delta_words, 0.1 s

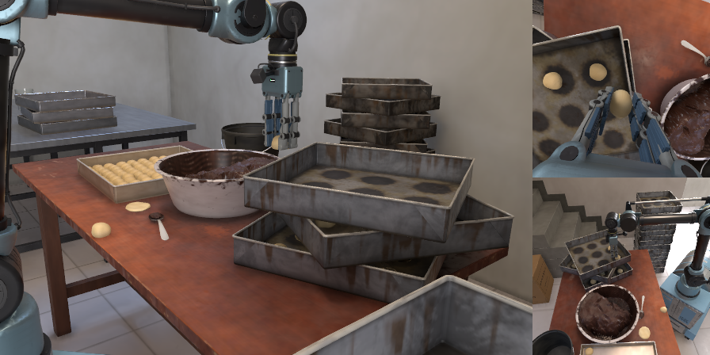R 34 212 1077, -1 100 0, -61 0 79, 37. Camera 478, 0 27 96, 100 0 0

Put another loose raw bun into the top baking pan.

R right 47 down 16 away 16 tipaway 0 close 1
